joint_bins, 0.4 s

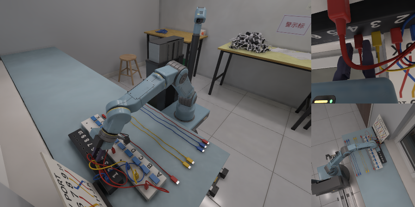R joints 76 38 -17 69 0 43 -13, 115 -712 63, -1 -61 -79, 100 0 -1, 19. Torso joints 176. Base. Camera 478 -782 555, -55 58 -60, 72 70 2

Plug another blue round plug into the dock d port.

122 105 124 135 110 157 114 67 128 128 128 128
